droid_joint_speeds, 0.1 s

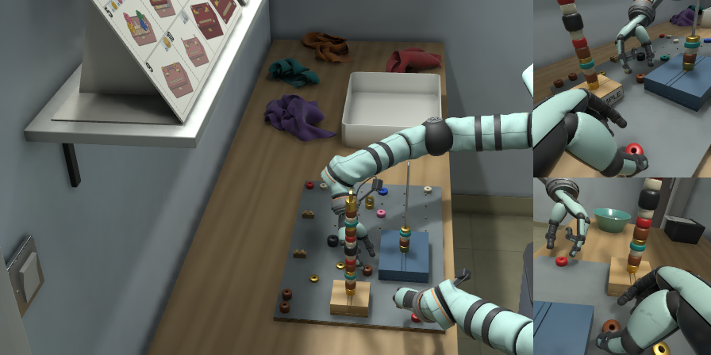R joints 96 31 -64 59 146 -80 4, 584 57 54, -54 21 -82, 37 93 0, 26, tips 12 13 105, 13 66 106, 5 36 62. L joints 58 98 -51 128 114 -30 34, 474 201 51, -21 -54 -82, -93 36 0, 25, tips 13 -13 105, 13 -65 105, 6 -37 62. Torso joints 99. Base. Camera 516 1463 1176, 17 -83 -54, -98 -16 -5

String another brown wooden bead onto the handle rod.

[-0.25, -0.16, 0.32, -0.13, -0.31, -0.15, 0.01, 0.74, -0.002, 0.064, 0.000, 0.000, -0.055, 0.000, 0.000, 0.000, 0.000, 0.00, -0.02, -0.01, -0.01, -0.01, 0.00, 0.01, 0.69, 0.000, 0.000, 0.000, 0.000, 0.000, 0.000, 0.000, 0.000, 0.000, 0.003, 0.000, 0.000, 0.00]
